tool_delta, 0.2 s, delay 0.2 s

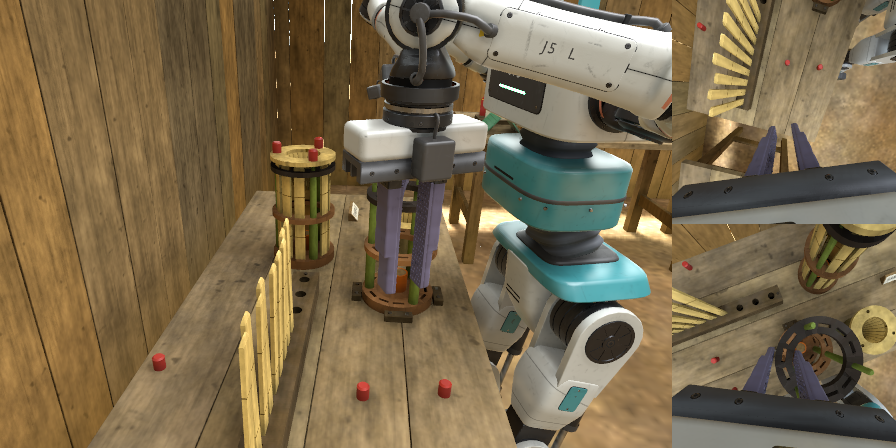R 116 347 889, -16 98 11, 56 0 83, 36. L 77 261 446, 0 100 0, 94 0 33, 28. Base. Camera 608, 1 41 91, 100 -2 0

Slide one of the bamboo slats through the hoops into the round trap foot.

R501500493500500500506 L500500500 B500500500
